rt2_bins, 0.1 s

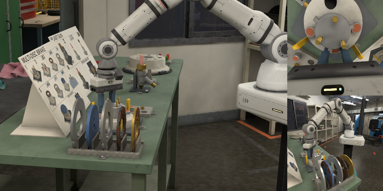R 652 -260 52, 0 -1 -100, 100 7 0, 31. Base. Camera 1468 1197 545, -54 -80 -25, -83 55 2

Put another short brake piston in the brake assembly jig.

0 127 128 131 128 128 128 168 128 128 128
